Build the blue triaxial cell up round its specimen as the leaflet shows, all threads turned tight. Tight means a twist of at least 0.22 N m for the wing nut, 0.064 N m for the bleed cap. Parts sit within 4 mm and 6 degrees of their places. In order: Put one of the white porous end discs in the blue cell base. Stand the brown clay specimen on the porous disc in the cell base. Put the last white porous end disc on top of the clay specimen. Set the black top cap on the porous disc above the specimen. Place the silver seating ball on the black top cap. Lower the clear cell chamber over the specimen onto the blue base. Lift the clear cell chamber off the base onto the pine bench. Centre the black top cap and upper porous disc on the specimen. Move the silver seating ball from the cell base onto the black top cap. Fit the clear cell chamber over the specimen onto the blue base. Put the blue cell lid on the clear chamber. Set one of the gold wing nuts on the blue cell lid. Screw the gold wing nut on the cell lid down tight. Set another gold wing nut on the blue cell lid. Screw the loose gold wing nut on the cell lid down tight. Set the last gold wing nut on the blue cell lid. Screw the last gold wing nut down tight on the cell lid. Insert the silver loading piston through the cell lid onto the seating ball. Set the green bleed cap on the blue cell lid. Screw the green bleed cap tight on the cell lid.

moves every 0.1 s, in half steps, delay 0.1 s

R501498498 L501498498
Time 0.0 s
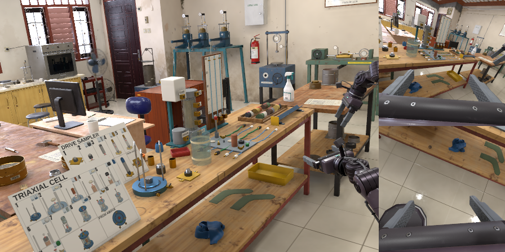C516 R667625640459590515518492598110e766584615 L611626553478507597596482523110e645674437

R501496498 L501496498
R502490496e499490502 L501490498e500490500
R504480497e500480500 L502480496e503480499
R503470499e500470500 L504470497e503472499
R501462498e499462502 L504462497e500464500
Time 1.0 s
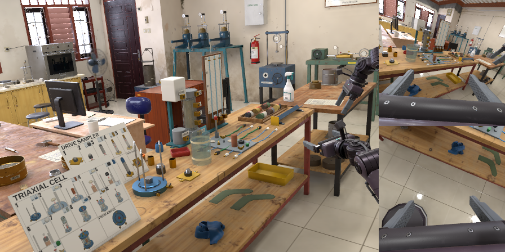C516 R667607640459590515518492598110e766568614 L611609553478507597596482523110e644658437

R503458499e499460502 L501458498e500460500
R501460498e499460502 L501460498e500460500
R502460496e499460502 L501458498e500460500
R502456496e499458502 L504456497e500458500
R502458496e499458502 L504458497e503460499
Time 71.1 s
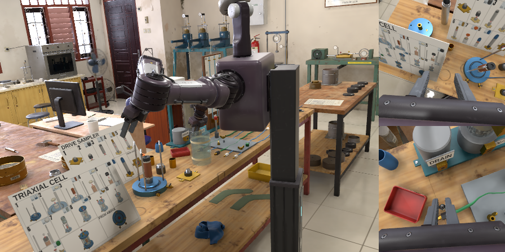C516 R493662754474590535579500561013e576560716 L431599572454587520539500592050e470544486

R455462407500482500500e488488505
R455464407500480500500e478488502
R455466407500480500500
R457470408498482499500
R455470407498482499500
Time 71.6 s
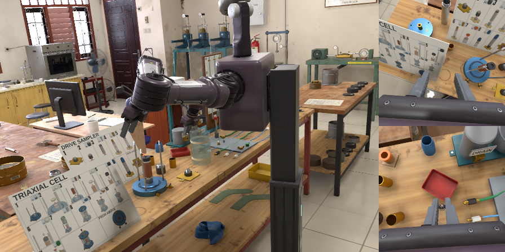C516 R481653728468590530567500574013e571558717 L431599571454587520539500592050e470544486

R454472406500480500500
R455472404500480500500
R456472405500482500500e439486494
R455470407500482500500
R457472408500480500500
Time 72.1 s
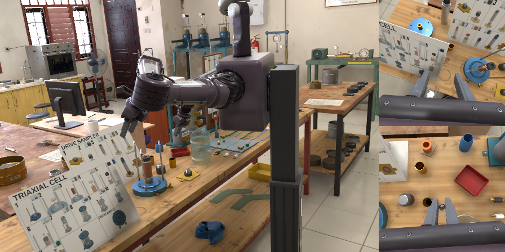C516 R468646703463590524553499585013e557556716 L431599571454587520539500592050e470544486

R456474405500480500500
R456474405498480499500
R456472405498480499500e426486477
R457472408500482500500e424482472
R457470408500482500500e424486467
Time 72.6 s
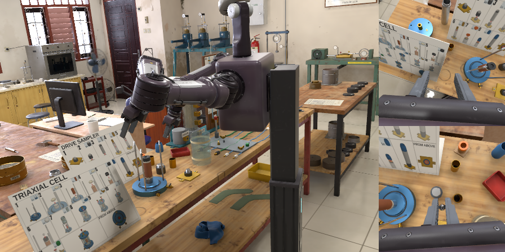C516 R456638677460590516536500593013e538552711 L431599571454587520539500592050e470544486

R457470408500480500500e426488464
R456472405499480502500e429486459
R458474406499480502500
R459474409500482500500
R457470408500482500500
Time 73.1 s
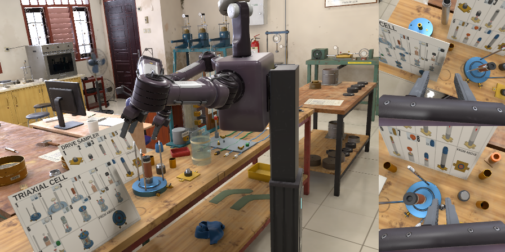C516 R443631651457590508518500598013e519549699 L430599571454587520539500592050e470544486

R460472412500482500500
R467476427499484502500
R478484449499488502500
R491490475
hold
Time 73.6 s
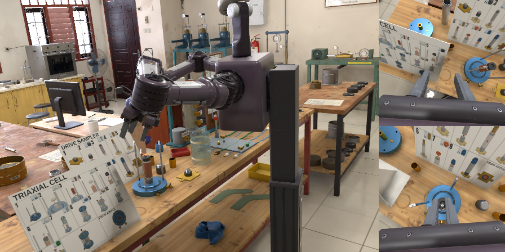C516 R435626634457590503506500600013e509547689 L430599571454587520539499592050e470544486

hold
hold
hold
hold
R504500502
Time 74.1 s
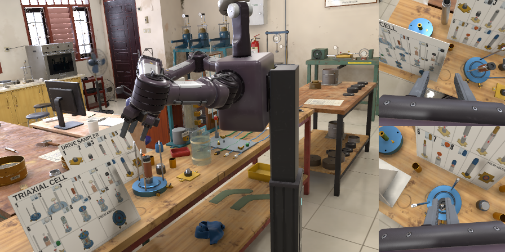C516 R435626634456590503506500600013e509547689 L430599571454587520539500592050e470544486

R504500505
hold
hold
hold
hold
R504528500
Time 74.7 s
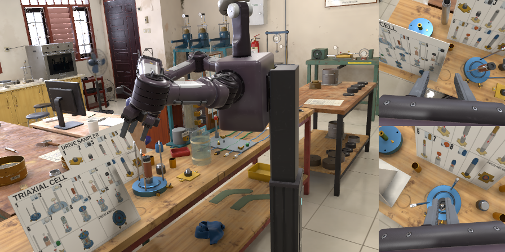C516 R435626634456590503506500600013e509547689 L430599571454587520539500592050e470544486

R504556500
R504568500e489528492
R504564502500500500500e492528493
R504550502
R504534502
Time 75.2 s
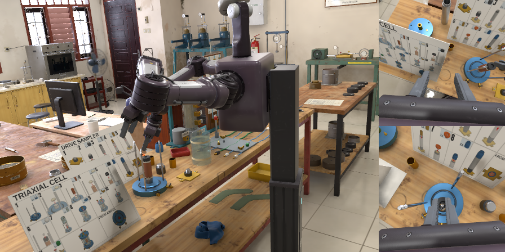C516 R435641634457590503506500600013e508555688 L430599571454587520539500592050e470544486

R504522500
R503514499500500500513
R502508501
hold
hold
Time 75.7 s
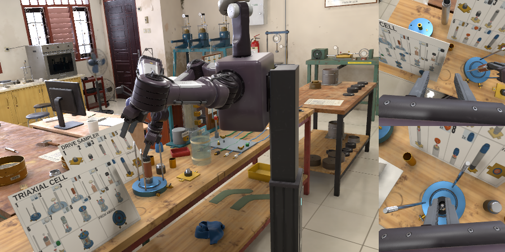C516 R435647634457590503506500600013e507557688 L430599571454587520539500592050e470544486

hold
hold
hold
hold
hold
hold
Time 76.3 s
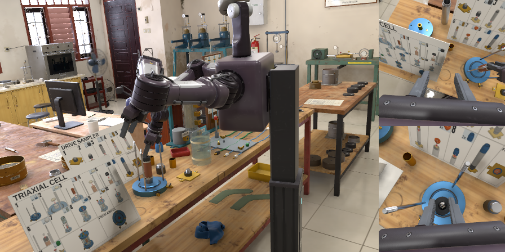C516 R435647634457590503506500600026e507557688 L430599571454587520539500592050e470544486

hold
hold
R504470500
R504438502
R503414504
R501406510
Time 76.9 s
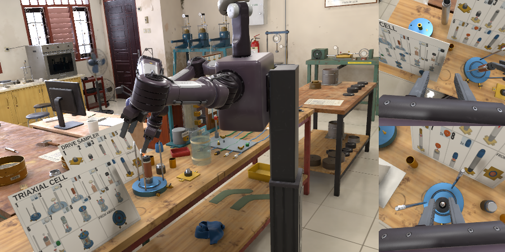C516 R435635634457590503506500600026e509551689 L430599571454587520539500592050e470544486

R491424536500506500500
R481456567499512502503
R473492586501514503500
R472520596501514503500e518510521
R471534598501516503500e515514518
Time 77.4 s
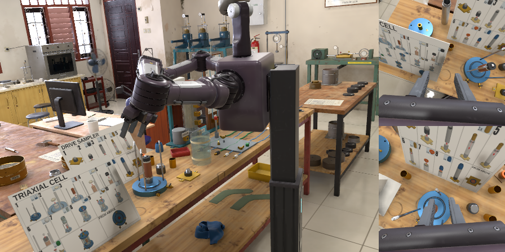C516 R428628655456589508517500598029e514548695 L430599571454587520539500592050e470544486

R473536595501516503500
R474536593500516504500
R475534591500514504500
R480526574501512503500
R486520554501510503500
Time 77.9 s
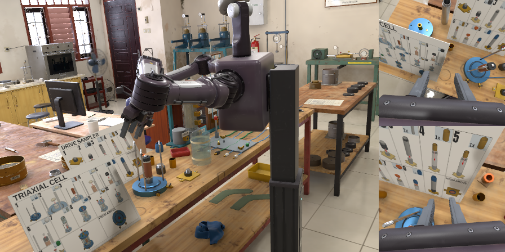C516 R421636677456589513529500596029e517553698 L431599571454587520539500592050e470544486

R494510528
hold
hold
hold
hold
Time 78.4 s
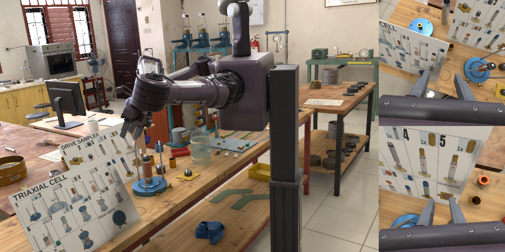C516 R420638680455588515531500595029e517554698 L431599571454587520539500592050e470544486

R502498501 B500501498
B499506490
B499512478
B498518466
B498524457
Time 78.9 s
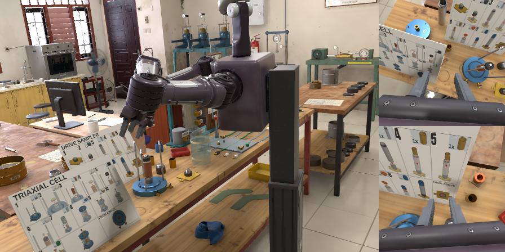C516 R425638685456588517537500593029e523554696 L429599575455587523545500590050e463544487

B497530448
B497534440
B497537433
B498539428
B498541424
